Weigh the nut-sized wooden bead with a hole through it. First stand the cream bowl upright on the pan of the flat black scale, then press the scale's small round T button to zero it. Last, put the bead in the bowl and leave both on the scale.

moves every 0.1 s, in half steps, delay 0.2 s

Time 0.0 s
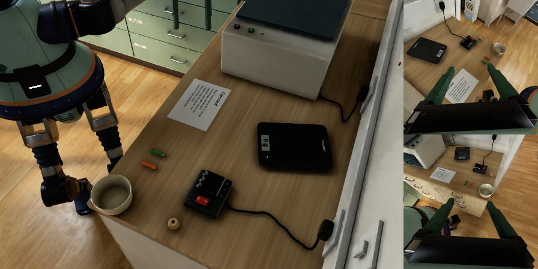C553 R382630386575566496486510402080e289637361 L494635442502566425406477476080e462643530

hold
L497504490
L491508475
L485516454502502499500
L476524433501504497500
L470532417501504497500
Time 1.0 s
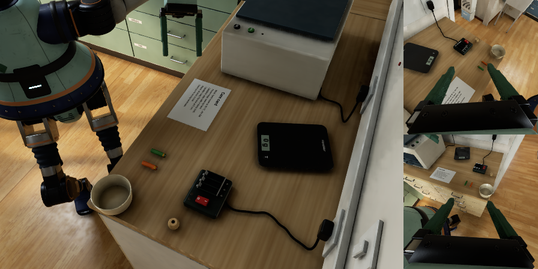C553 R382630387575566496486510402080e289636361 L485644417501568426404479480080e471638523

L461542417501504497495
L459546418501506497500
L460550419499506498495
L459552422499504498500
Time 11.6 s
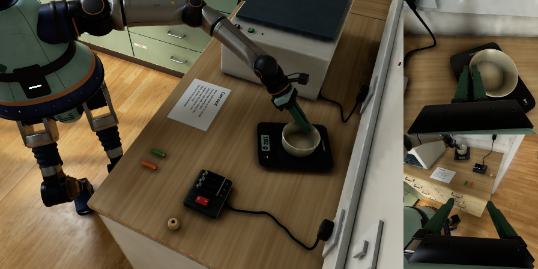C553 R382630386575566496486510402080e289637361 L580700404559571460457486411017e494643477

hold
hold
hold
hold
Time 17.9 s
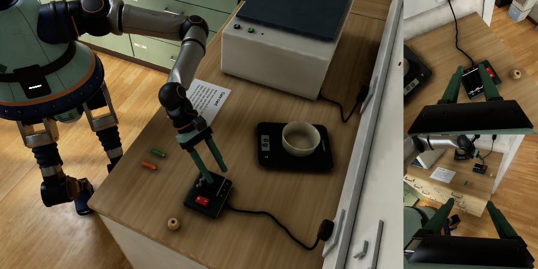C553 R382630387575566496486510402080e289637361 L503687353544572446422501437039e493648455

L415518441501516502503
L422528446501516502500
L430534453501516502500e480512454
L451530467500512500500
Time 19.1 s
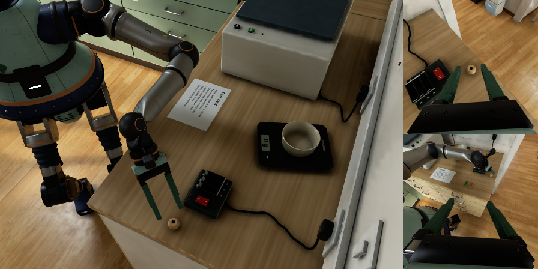C553 R382630387575566496486510402080e289637361 L477697335532573440412500452048e486654437

L506540490502500499497
L504536491
L502532495500500500500
L501526497
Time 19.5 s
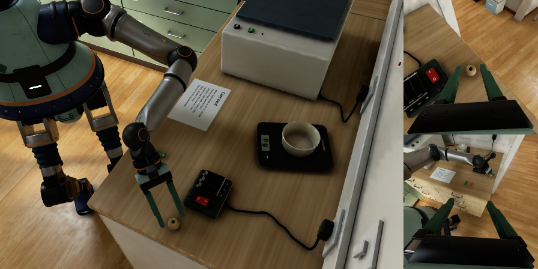C553 R382630387575566496486510402080e289637361 L478704333533573440412500452045e484657435

L502520499
L502512499
hold
hold
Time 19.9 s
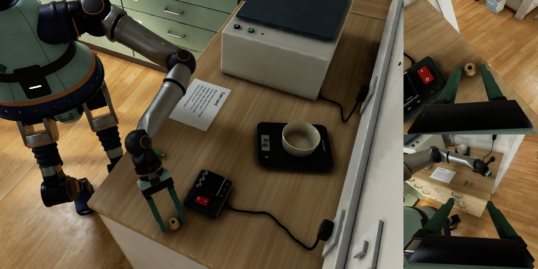C553 R382630386575566496486510402080e289637361 L478709332533573440412500452045e484659435

L500500500500500500469
hold
hold
hold
hold
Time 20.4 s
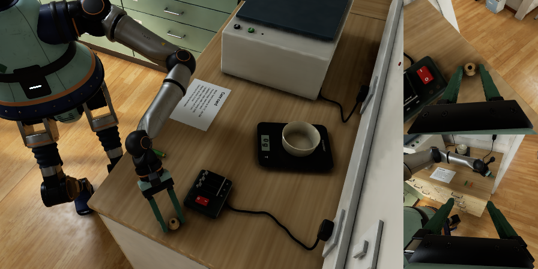C553 R382630387575566496486510402080e289637361 L478709332533573440412500452030e484659435

hold
L500498500
L500486500
L500472500
L500454500
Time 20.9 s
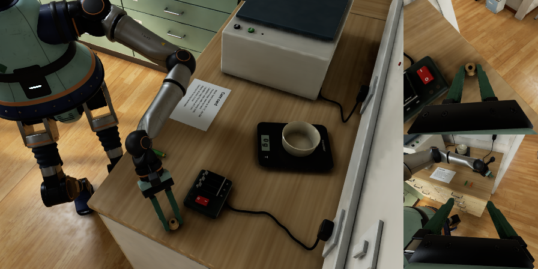C553 R382631386575566496486510402080e289637361 L478709332532573440412500452027e484658435

L500444500
L500452500
L500466500
L500482500
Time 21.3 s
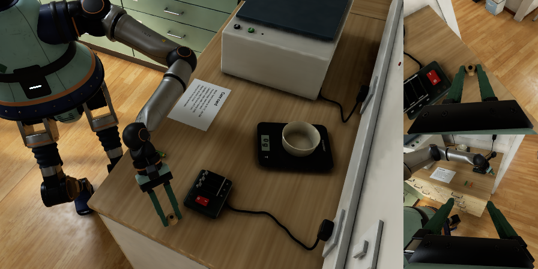C553 R382630387575566496486510402080e289637361 L478699332533573440412500452027e485655435

hold
hold
hold
L513490507500498500500
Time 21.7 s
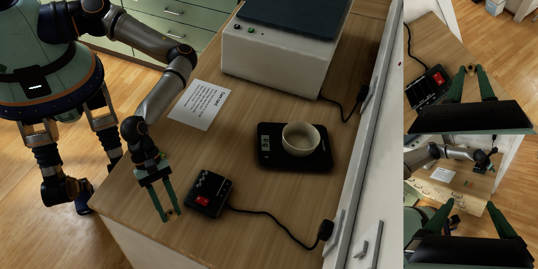C553 R382630386575566496486510402080e289637361 L478695332533573440412500452027e485654435

L530480518500494500500
L552470534500488500500
L570464547500484500500e523476544
L583466554500484500500e525472552
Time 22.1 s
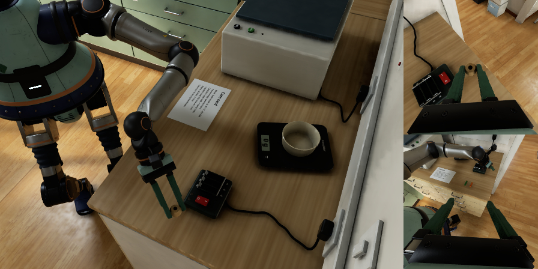C553 R382630386575566496486510402080e289637361 L485691336535573442415500448027e487652439

L589474557500484500500
L593486560500484500500
L590494559500484500500
L593498560500484500500
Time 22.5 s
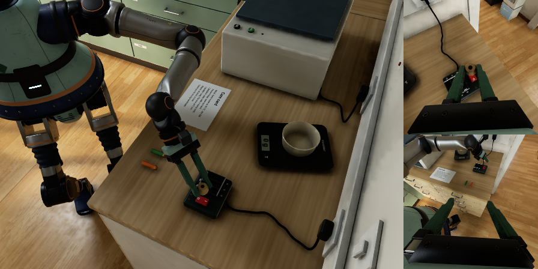C553 R382631386575566496486510402080e289637361 L503686348542573446421500438027e492647451

L593498562502484499500
L591500561502486499500
L591500561500486500500
L593500562500486500500
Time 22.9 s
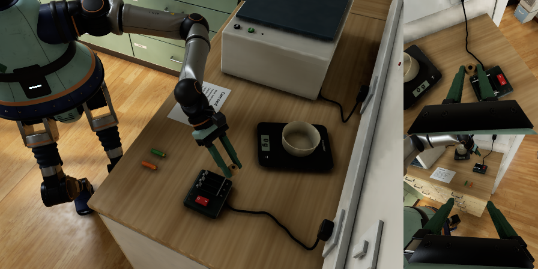C553 R382630386575566496486510402080e289637361 L523686362548573452429500430027e494646462

L593500560500486500500
L592500558500484500500
L590502559500484500500
L592506562500484500500
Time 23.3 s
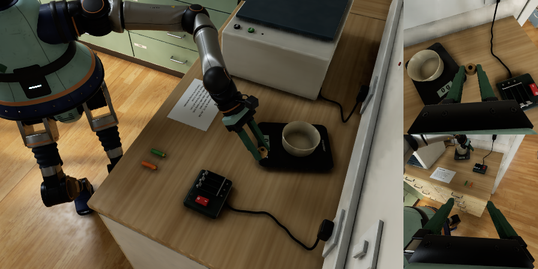C553 R382630387575566496486510402080e289637361 L544686375553573457437500422027e495644470

L592510562499484498500
L583514555499484498500
L578516554500482500500
L557514540500486500500
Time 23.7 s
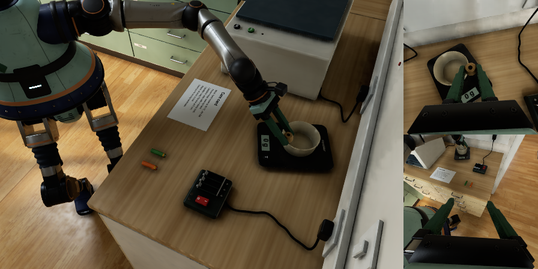C553 R382630387575566496486510402080e289637361 L564688388558573464447500415027e495643473

L538512525502490499500
L517506511
hold
L501498502
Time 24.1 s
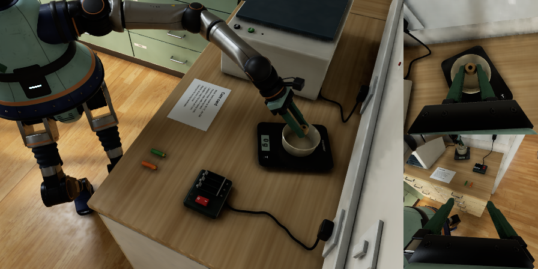C553 R382631386575566496486510402080e289637361 L573690394560574469454500411027e495644471

hold
L500504500
L504516498e499496498
L505528497
L506538495
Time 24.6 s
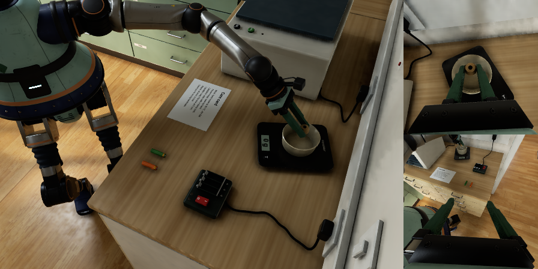C553 R382630387575566496486510402080e289637361 L573691394560573469454500411027e495644471

L507548496
L505540497
L504528498
L501522497
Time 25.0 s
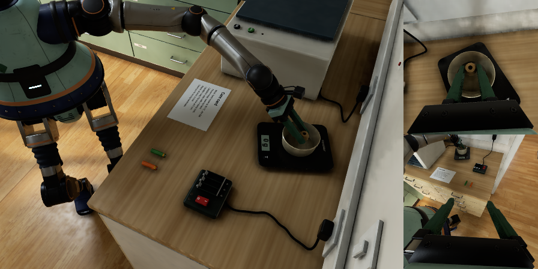C553 R382631386575566496486510402080e289637361 L574699393560574469454500411027e495646468

L499518498
L500510500
L501504502
hold
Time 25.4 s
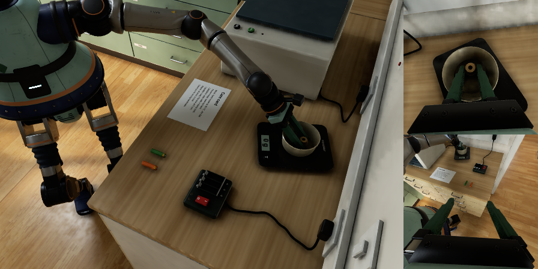C553 R382630386575566496486510402080e289637361 L575704393560573469454500411027e494648467

hold
L501504502500500500514
L501504502500500500509
hold
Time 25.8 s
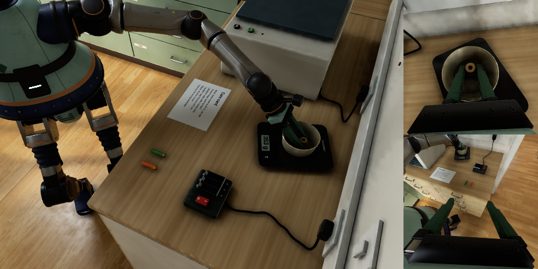C553 R382630387575566496486510402080e289637361 L575704393561573469454500411027e494648467

hold
L497492499
L494476501
L489454506
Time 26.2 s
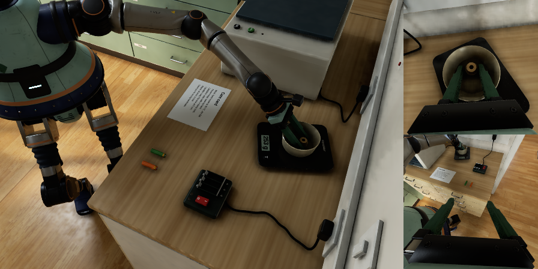C553 R382631387575566496486510402080e289637361 L575704393561573469454500411036e494647467

L484438508
L475428513500500500503
L466424518
L458424524500500500504
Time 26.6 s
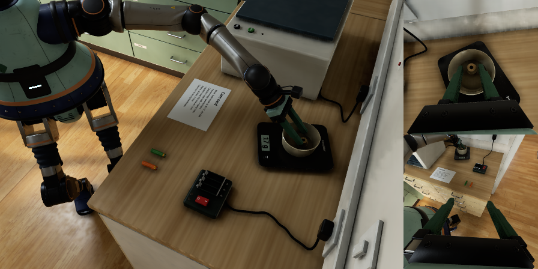C553 R382630386575566496486510402080e289637361 L572693394561573469454500411036e495643473

L454428524
L458438522
L470456516
L482476509
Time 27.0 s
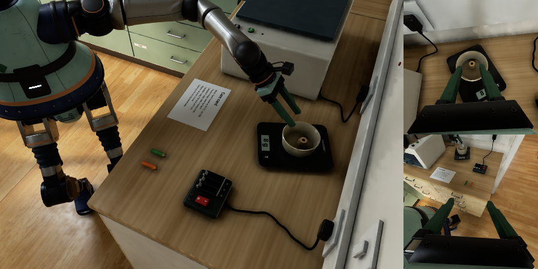C553 R382630387575566496486510402080e289637361 L562677399561573469454500411042e494639483

hold
hold
hold
hold
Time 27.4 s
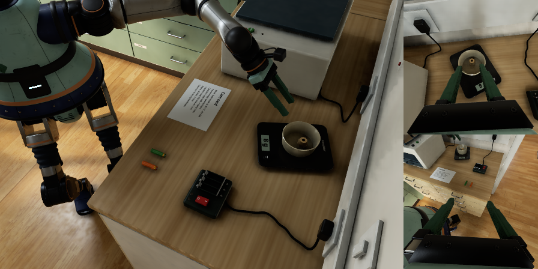C553 R382630387575566496486510402080e289637361 L559673401561573469454500411042e493638485

hold
hold
hold
hold
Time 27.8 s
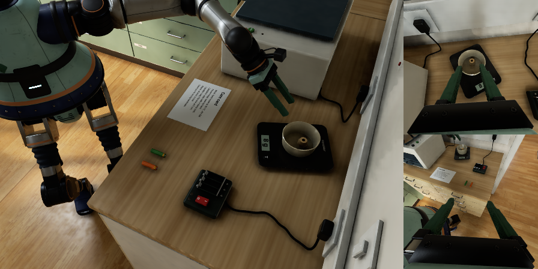C553 R382630387575566496486510402080e289637361 L559673401561573469454500411042e493638485

hold
hold
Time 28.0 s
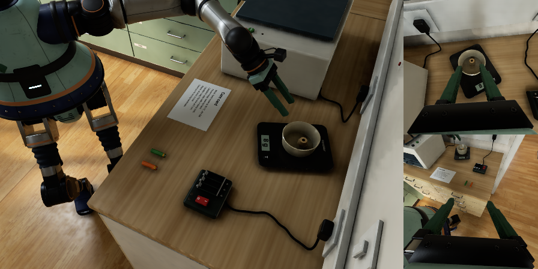C553 R382630387575566496486510402080e289637361 L559673401561573469454500411042e493638485

hold
hold
hold
hold
hold
hold
L500498500
done
